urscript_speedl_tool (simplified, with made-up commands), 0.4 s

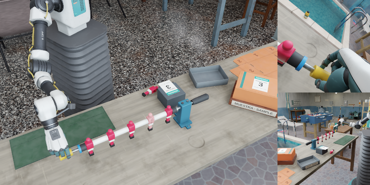R -329 939 664, 0 100 0, 45 0 -89, 12, tips 18 29 124, 21 67 125, 6 44 63, -10 42 56, -22 41 51. Base. Camera 1060, -1 67 74, 100 2 0

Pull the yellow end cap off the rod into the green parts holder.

speedl(in_tool([-0.124, -0.032, 0.012, 0.00, 0.00, 0.00]), a=5)
rq_move(255)
set_thumb([0.002, -0.024, 0.012])
set_index([-0.005, 0.027, 0.014])
set_middle([0.000, 0.000, 0.000])
set_ring([0.000, 0.000, 0.000])
set_little([0.000, 0.000, 0.000])
set_base([0.000, 0.000, 0.000])
